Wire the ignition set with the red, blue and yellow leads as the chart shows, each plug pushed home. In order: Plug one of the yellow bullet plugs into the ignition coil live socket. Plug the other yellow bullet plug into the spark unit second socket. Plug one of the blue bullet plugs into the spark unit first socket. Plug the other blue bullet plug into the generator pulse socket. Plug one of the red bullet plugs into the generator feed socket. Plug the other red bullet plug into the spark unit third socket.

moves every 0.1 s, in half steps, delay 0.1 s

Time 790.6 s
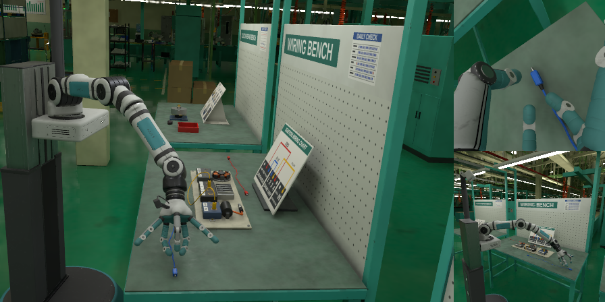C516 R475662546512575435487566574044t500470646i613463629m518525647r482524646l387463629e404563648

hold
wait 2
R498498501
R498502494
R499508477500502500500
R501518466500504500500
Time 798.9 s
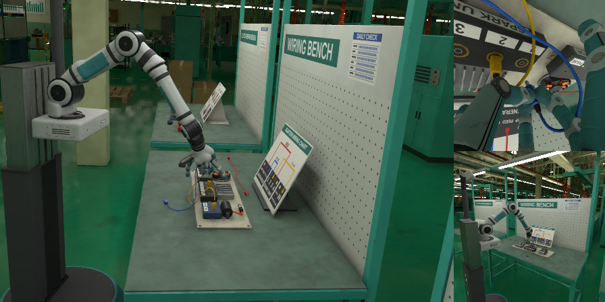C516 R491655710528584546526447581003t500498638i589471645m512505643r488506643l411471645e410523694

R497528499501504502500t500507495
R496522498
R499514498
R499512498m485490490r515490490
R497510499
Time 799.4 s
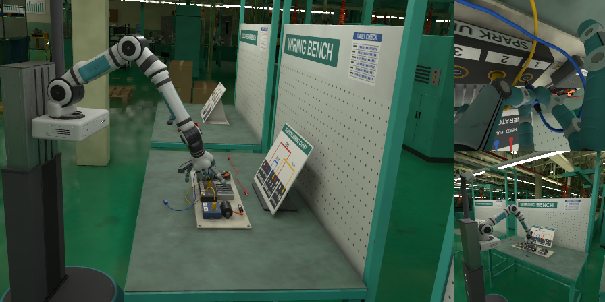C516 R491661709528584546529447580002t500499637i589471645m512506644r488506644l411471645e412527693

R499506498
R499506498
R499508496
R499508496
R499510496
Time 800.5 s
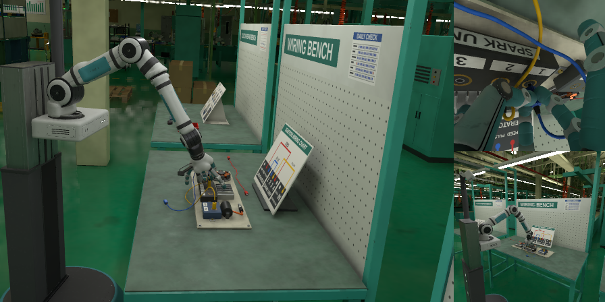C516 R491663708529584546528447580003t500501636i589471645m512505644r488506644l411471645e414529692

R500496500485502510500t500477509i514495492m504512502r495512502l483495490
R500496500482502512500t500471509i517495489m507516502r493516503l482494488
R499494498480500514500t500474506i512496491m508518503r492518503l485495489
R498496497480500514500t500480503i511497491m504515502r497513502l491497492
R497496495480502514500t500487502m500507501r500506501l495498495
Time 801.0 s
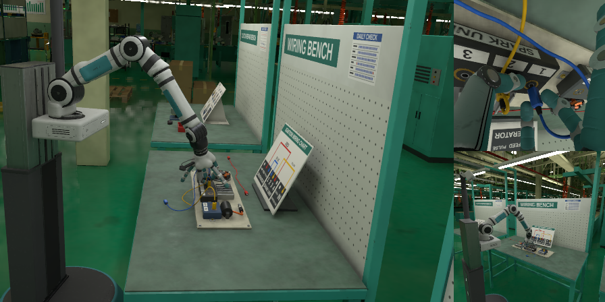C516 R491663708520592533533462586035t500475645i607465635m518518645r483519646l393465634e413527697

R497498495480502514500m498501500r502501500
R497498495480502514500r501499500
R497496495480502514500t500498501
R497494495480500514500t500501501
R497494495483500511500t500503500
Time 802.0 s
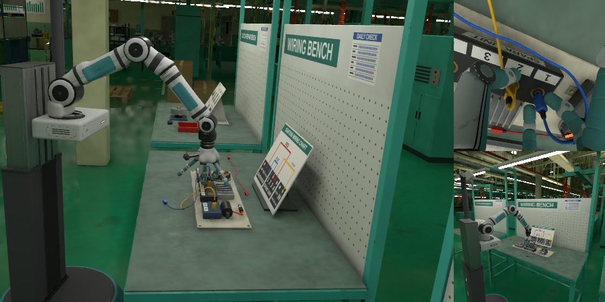C516 R490662706502600507540493591044t500469647i613464629m517524646r483524646l388463629e415529705

R509498523t500502500r501499500
R506498520t500502499i499500500
R503496512t500506497i497501503m497496498r503495498l501501501
R502496506t500501500i500499500m500501500r500499500l499500500
Rt500504499i499500501m498498499r502497499l500500501
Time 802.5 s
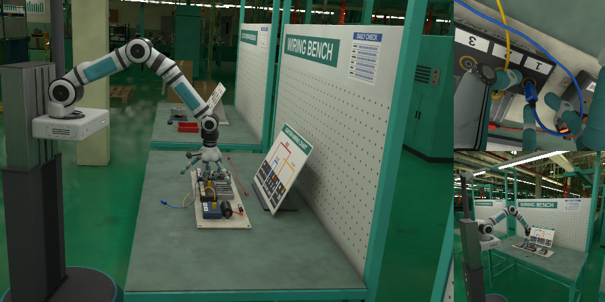C516 R492662711502600507540493591040t500472646i612464630m517523646r484522646l388463629e416530707

R499498498t500506498i496501503m497496499r503496498l503501503
Rt500499501i501500499m501501501r500500501l501500501
Rt500501501m500499501r501499501
Rt500501502m499499502r501499502
Rr502497501
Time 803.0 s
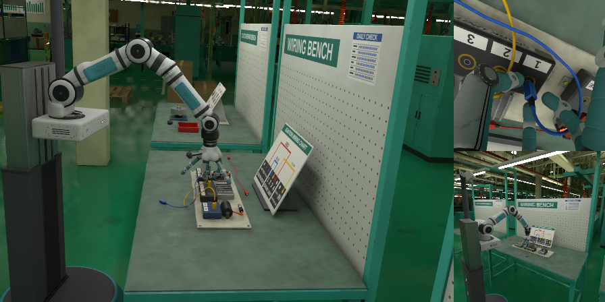C516 R493662711502600507540493591035t500474646i611464630m515521646r485520646l388463630e416530707

Rt500505500m497497500r503496500
Rt500505500m497496500r503495500
Rt500505500m497496500r503495500
Rt500505500m497496500r503495500
Rt500506500m497495500r504495500
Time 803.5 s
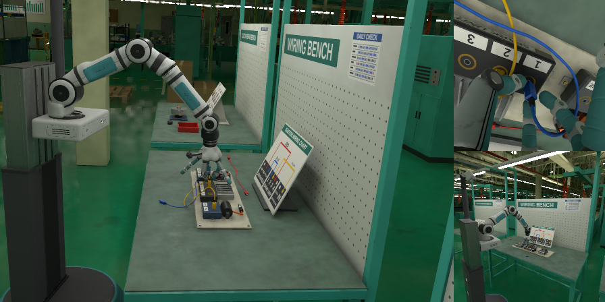C516 R493662711502600507540493591024t500480647i613463629m512517647r489515647l387463629e416530707

Rt500506500m497495500r504495500
Rt500506500m497495500
Rt500506499m496495499r500500499
Rt500507496i499500501m496495497r505494496
Rt500517490i495501504m491488492r510486491l503501502
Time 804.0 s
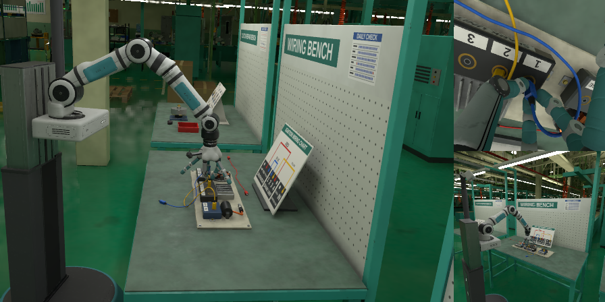C516 R493661711502600507540493591013t500486648i613463629m509512648r492511648l387463629e416530707

Rt500523484i494502505m488482486r514481486l506502505
Rt500519488i494502505m490486490r512484489l506502505
Rt500519488i494502505l506502505
R496502498i494502505m490486490r511484489l506502505
R497506495t500520487i494502505l506502505
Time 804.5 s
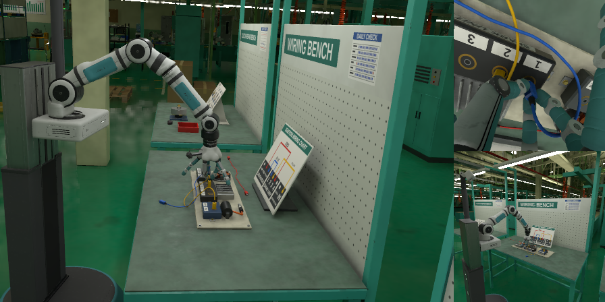C516 R493662711502600507540493591009t500487647i606465635m508510647r493510647l394465634e416530707

R495512496t500521486i494502504m489485488r512483487l506502504
R495518496t500523485i494502504m488483487r513481486l506502504
R492522496t500525483i495502503m486482485r514479484l505502503
R492524496i495502503l506502503
R492522496i495502503l505502503
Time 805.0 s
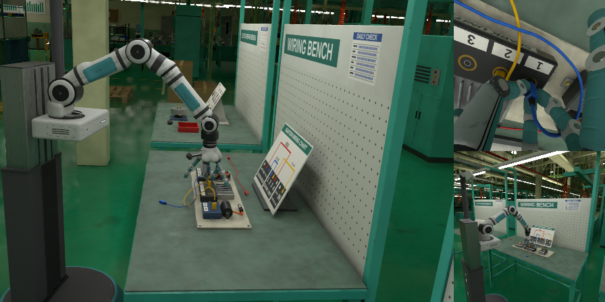C516 R493663711503600507540492591008t500488646i598468641m508510646r495510647l402468641e416531707

Rl505502503
Ri497501502l505502502
hold
Rt500524484i499500500m487483486r513480485l501500500
R492510498t500517488i505498497m490488490r509485489l494498497
R493502497t500507496i511496493m495495497r503494496l487496493
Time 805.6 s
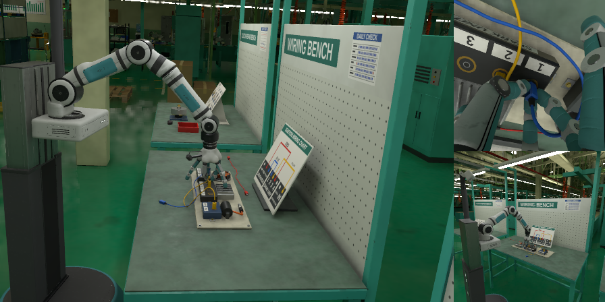C516 R493664711503600507540492591008t500488646i592470644m508510646r495510647l410471645e417531707

R493500497t500496500i518494487m501503500r496503499l483494489
R493496497t500498500i516495488m500501500r497501499
R494488499t500494500i510497492m502504500r495503500l488496491
R496480498t500497500i506498495m502502500r497501500
R498468497t500493500m504505500r496504500
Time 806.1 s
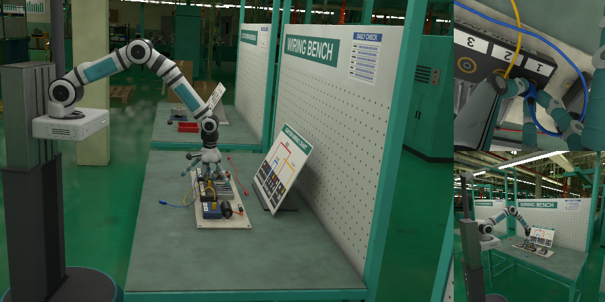C516 R492663711502600507540493591015t500485646i611464631m509513647r491513647l392465633e416530707

R499454498t500491500m505507500r496506500l498499498
R497440499t500487500m506508500r495508500
R497430499m507509500r495509500l499500499
R499424498t500495500m504506500r496506500
R498426497500502500500
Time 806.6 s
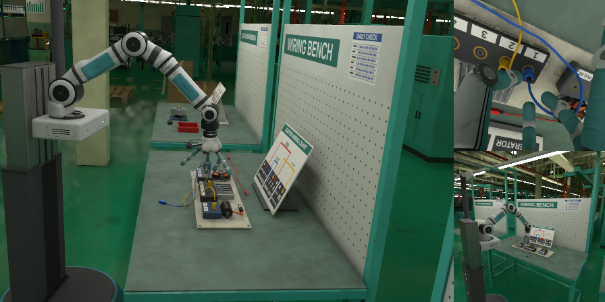C516 R492649711503600507540493591038t500471646i613463629m515521646r485521646l388463629e411522707

R495448493501516504500
R489474488501532509500
R480492475502544513500
R469500461504552517500
R459508451504556519500
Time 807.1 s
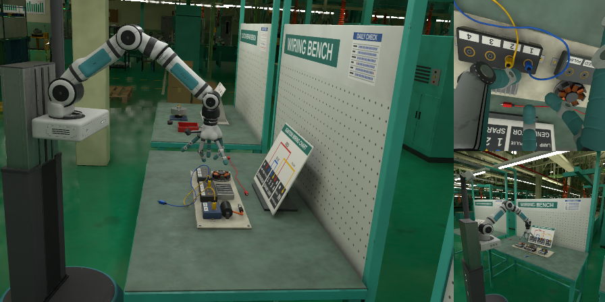C516 R490638708498600507559495581044t500470646i613463629m517524646r482524646l387463629e407517706

R454512444502554521500
R451518439500552522500
R447522437500552524500
R447526437500554524500
R446528435500552524500
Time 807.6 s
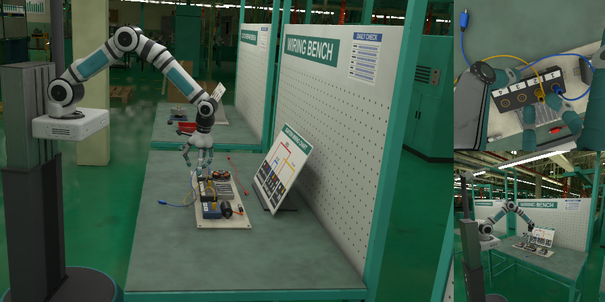C516 R477642693483598513591510540044t500470646i613463629m517524646r482524646l387463629e407519697

R444530436498552526500
R447530437497552524500
R449532440497550524500
R450534445496550527500
R453536449496552527500
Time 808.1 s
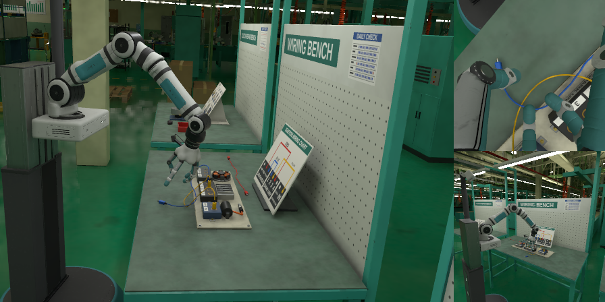C516 R463650676470593524594532491044t500470646i613463629m517524646r482524646l387463629e409525685

R457534454496550527500
R466528465495542525500
R475524478495536521500
R484518487495528518500
R488512493497520514500
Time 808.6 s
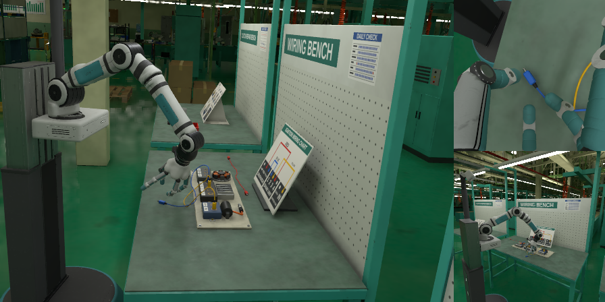C516 R453659665462585536571551452044t500470646i613463629m517524646r482524646l387463629e411534674

R493508497497512509500
R496504501497508507500
R498502501
hold
hold
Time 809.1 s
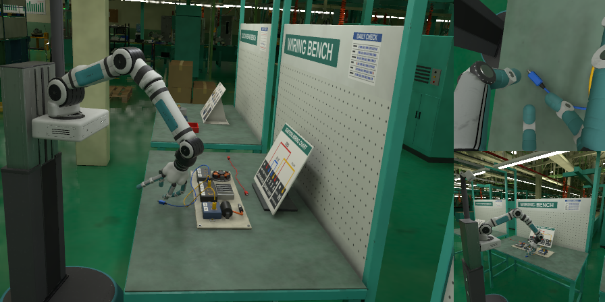C516 R451662665459583538560556443044t500470646i613463629m517524646r482524646l387463629e412538673

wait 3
R498498501
hold
R498498501
hold
hold
R488508511500490500500
R476520521500480500500
R474528525500476500500
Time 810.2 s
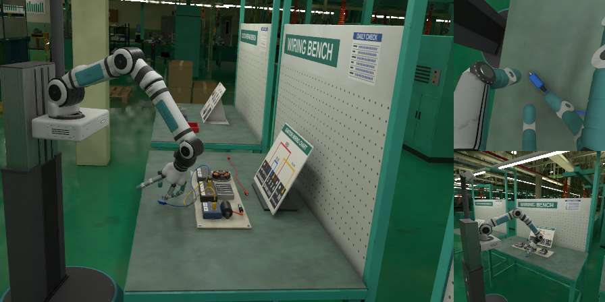C516 R450663666457583536563556447044t500470646i613463629m517524646r482524646l387463629e412538673

R477532520500476500500
R486532515499482498500
R491528508499488498500
R497520502500494500500
R497512499t500501500m500499500r501499500
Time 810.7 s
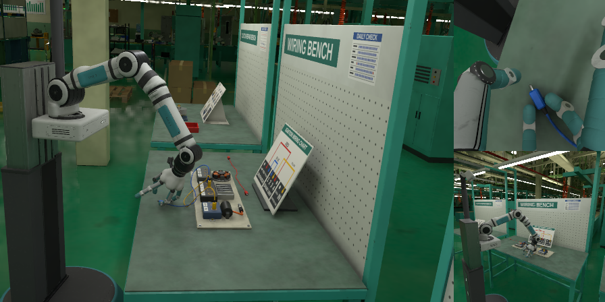C516 R445672670452583528572556458044t500470646i613463629m517524646r482524646l387463629e415540677

R499508498t500502499r501500500
Rt500507498i498501502m497498499r503497499l504501503
R498506501t500512495i496502504m494494497r506494497l506502505
R500506500t500512495i493503506m493494497r507494497l506502505
R501506497t500513494i492503507m492492496r508492496l506502505
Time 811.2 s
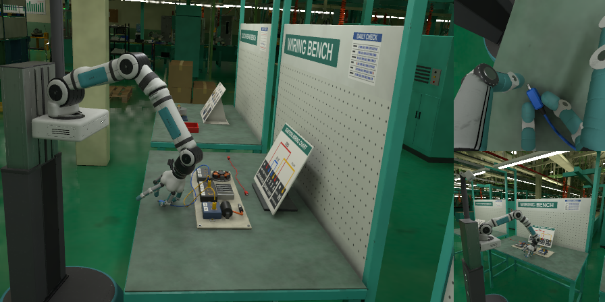C516 R446673670452583528572556458028t500479643i610464632m514517643r486517644l391465632e416542677

R501504497t500509496i493502505m493493497r507493496l506502505
R501504497t500507497i494502505m493494496r507494496l506502505
R503504498t500505499i495501503m493495497r507495497l506502504
R503504498i494502504m492496497r508496497l506502504
R503502498t500503500i496501502r508497498l507502504
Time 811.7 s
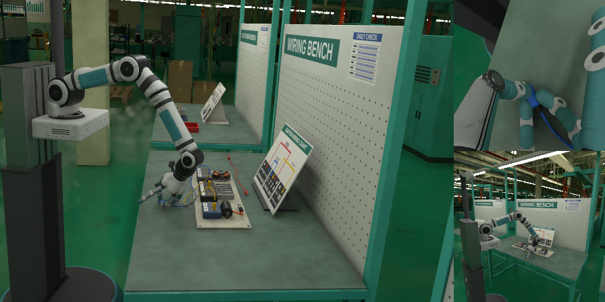C516 R447675669451583528571556458010t500491638i600468640m512509641r488508641l400468639e417545676

R502500499t500503499i496501503m492497497r509497497l507502504
R502496499t500504498i496501502m491497497r509496496l507502504
R502486499t500505498m491496497r510496496l506502503
R499474498i500500499m490496496
R497458499t500501500i499500500m490496495r510496495l503501501
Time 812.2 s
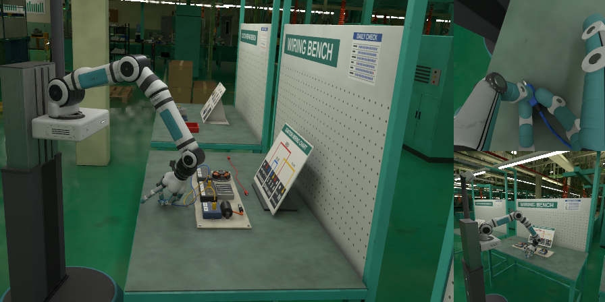C516 R448673669451583528571556458007t500494638i594470643m512508642r488508642l409470644e417544676

R497450499i497501501r511496494
R497452499i495502502m489496494
R500462500i495502502
R500478500r511496495
hold
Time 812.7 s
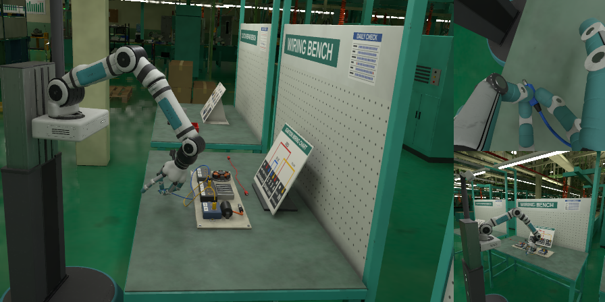C516 R448662669452583528572556458007t500494638i590471644m512507642r488507642l411471645e413536678

hold
Rr512497495
R497496499t500502499m487495493r513495493
R498490501490500500500t500503498m486494492r514494491
R500484507480500499500t500504498r515493491
R506474515470498499500t500503498m485494492
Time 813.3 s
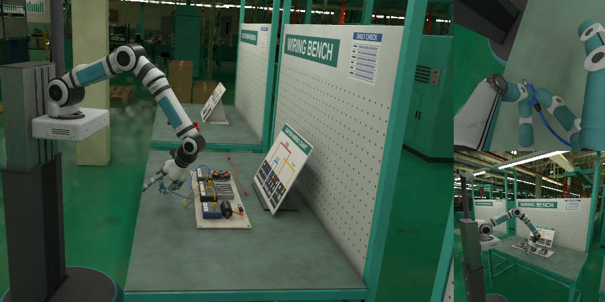C516 R448661668452584526571555456006t500495638i589471645m512507642r488507642l411471645e413535679

R510468525462498497500r515494491
R520466544454496490500t500502499m485494491
R529466560450492483500r516494491
R537468576453488477500m484494491
R545472588458488471500t500501499
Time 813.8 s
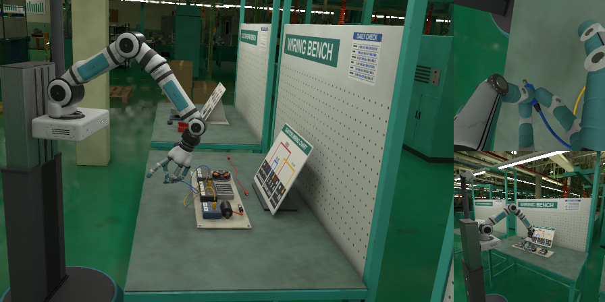C516 R453653677458590491576530443005t500496637i589471645m512507642r488507642l411471645e410523695

R549476593465488466500
R550482594471488461500
R550486594480490460500t500501500r517494491
R550490594487492460500m483495490
R549494593493492458500r517495490
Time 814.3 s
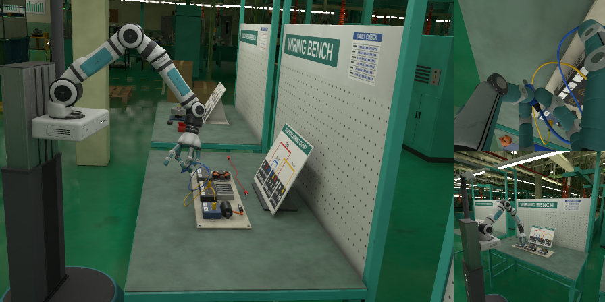C516 R468648702491591459584485449005t500496637i589471645m512507642r488507642l411471645e405516718

R549500593497494456500
R550504592506498455500r518495490
R548508588513500455500m482495490
R538512571516502460500
R527514550517504469500t500500501
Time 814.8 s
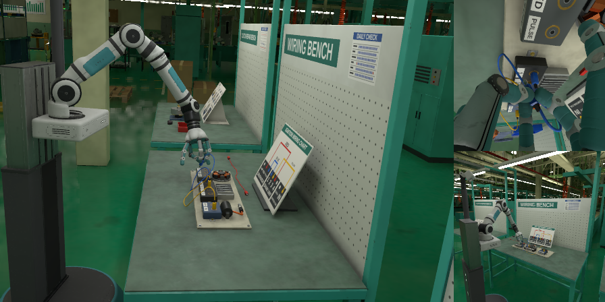C516 R483648728529586459573452451005t500496638i589471645m512507642r488507642l411471645e402517731

R516514528517506479500
R508512512514506485500r519495489
R502508503510504490500m481495490
R500504500507502493500
hold
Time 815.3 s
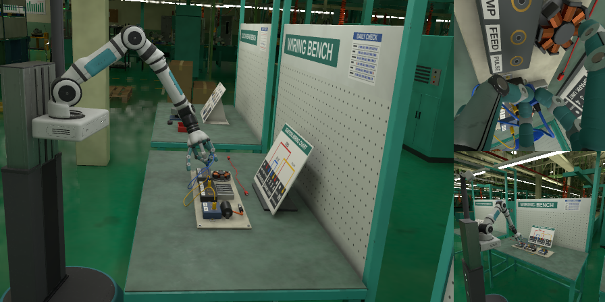C516 R488652737544584469561447441005t500496638i589471645m512507642r488507642l411471645e403518733

Rm481495489r520495489
Rt500499500
Rm480495489
hold
hold
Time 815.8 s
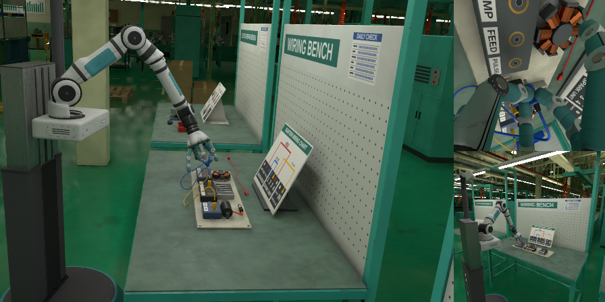C516 R488653737545584470560447440005t500495638i589471645m512507642r488507642l411471645e403518733

R498498497
R497498495t500499501r521495488
hold
Rm479495488
hold
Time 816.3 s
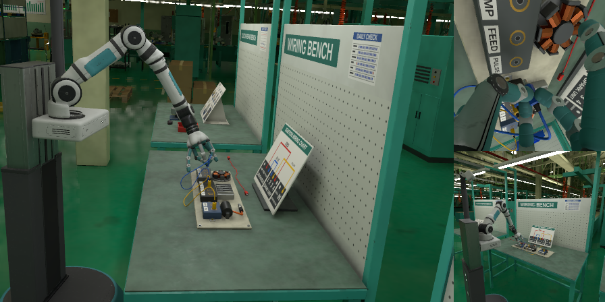C516 R488653736545584470560447440006t500494638i589471645m512507642r488507642l411471645e403518733

hold
R497510499495500496500
R497524499489498491500
R497530499489498491500r522495488
R497528499491498494500t500499501
R497522499495498496500m478495488
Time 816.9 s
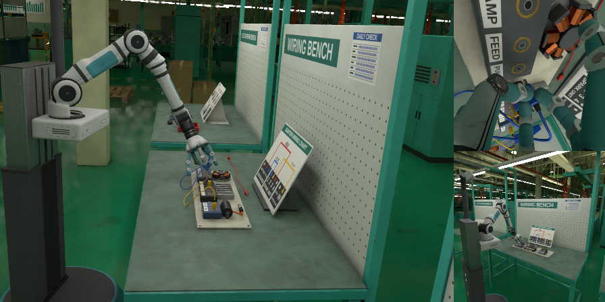C516 R488658737549579465557440445006t500494639i589471645m512507642r489507642l411471645e405522736

R496516498498500497500r522495487
R496510498
R497508499
R497506499
R497506499
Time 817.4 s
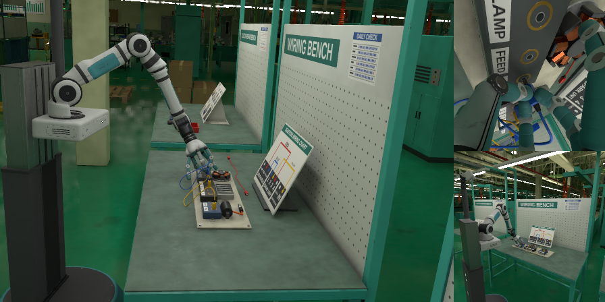C516 R488662737551578463556438446006t500494639i589471645m512507642r488507642l411471645e407526738

R497508502r523495487
R497508502
R495508503m477495487
R493508505
R495508503t500506495m489493493r512493493
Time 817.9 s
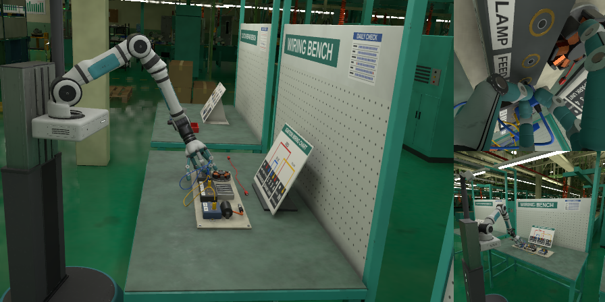C516 R488663738551578463556437446007t500493639i589471645m511508642r488508642l411471645e408527739

hold
hold
Rt500502499
Rt500501500
Rm488494493
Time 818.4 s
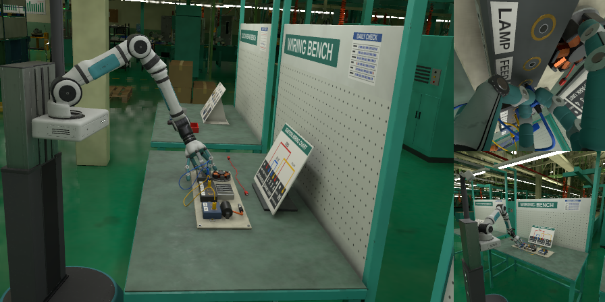C516 R488663738551578463556437446004t500498636i589471645m512507642r488507642l411471645e408527739

R499502498502500503500m493495496r508495496
R499498496506500508500t500500499m498499499r502499499
R500494493509500513500t500500499m500501500r500501500
R500494493514502517500t500499500m500501500r500501500
R498494497517502522500m500502500r500502500
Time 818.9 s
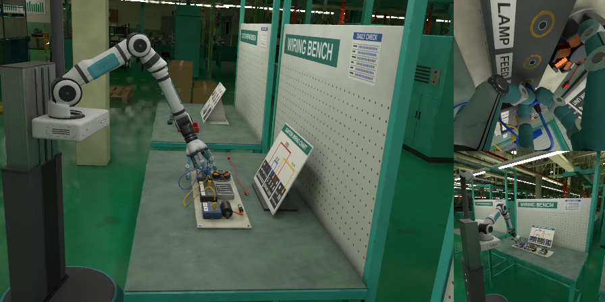C516 R488663738545583467560444443006t500498635i589471645m513507642r487507643l411471645e407526737

R497494499519500524500t500498501r500502500
R498494501519500524500t500495501i502499499m501504500r498505500l498499499
R498494501517502522500t500487505i510497495m503510502r497510502l489497494
R497494502517502522500t500483508i513496492m504513504r496513504l484495491
R496494501517500525500t500484508i516495490m502510504r498510504l484495490
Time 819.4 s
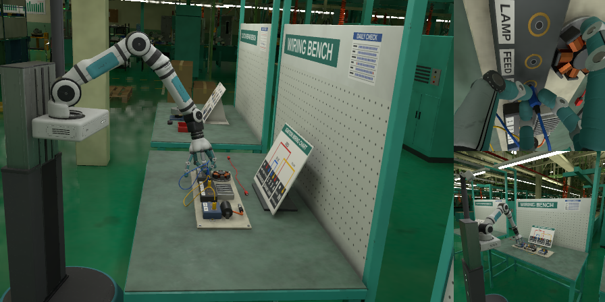C516 R487662738525595481569468435019t500489639i594470643m515513643r485514643l406469642e409524731

R496494501517500525500t500489505i514495490r500505502l487495490
R497492502517500522500t500494503i510496492m499502501l491497493
R495492503515500519500t500496501i506498495l494498495
R494494502510500510500t500498501i504499497
R496494501l499500499
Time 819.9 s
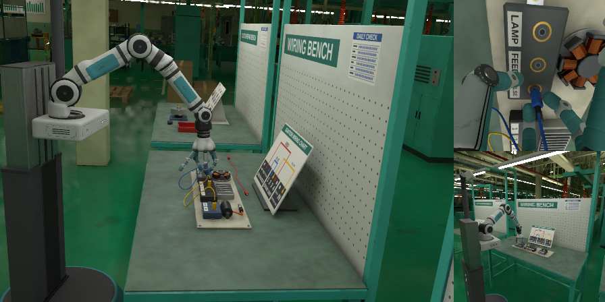C516 R486661740506600495573492432037t500474646i610464631m516521646r484521646l388464630e411526726

R501488497i502499499l498499498
R504480492t500502500m499499500r501499500l498499498
R508478487t500501500
R511480485t500505498i498501501m497497498r503497498l501500500
R511486488t500501500i501500499m499499500r501499500l500500499
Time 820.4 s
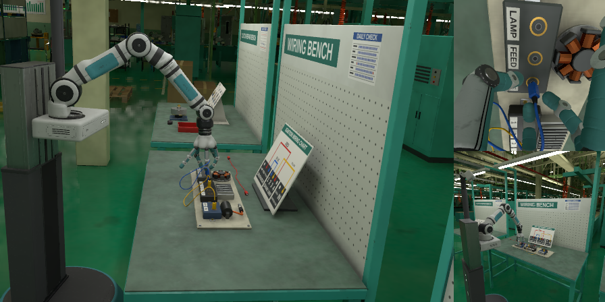C516 R487657738506600496573493432036t500475646i612464630m515521646r485521646l388463630e411525725

R508492490t500504501m498497501r502497501l499500499
R503496493t500502501r501498501
Rt500504500m498497500r502497500
Rt500503499i502499498m498497499r502498499l501500501
Rt500501500i502499498m499499500r501500500l500500501
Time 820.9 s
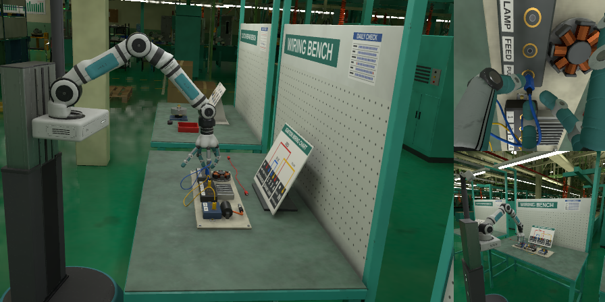C516 R489656737506600495573493432026t500480646i611464631m513517647r487517646l387463629e411525723

Rt500503500m498497500r502498500
Rt500504500m497496500r504495500
Rr505492500
Rt500504500m497496500r503496500
Rt500504500m497496500r503496500
Rt500504500m497496500r502497500
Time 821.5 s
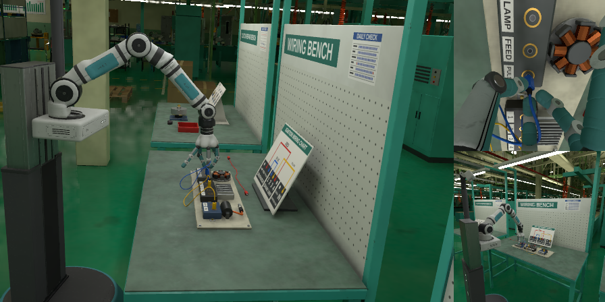C516 R489656737506600495573493432015t500484646i611464630m510513647r492512647l388463630e411525723

Rt500502499i501500499m498498499r502497499
Rt500500501m499499500r500499500
Rt500499500m499499499r501499499
R497502499t500504498i501500499m497496498r503496498l500501500
R497510499t500502500i502499498m499499500r501500500l499500499
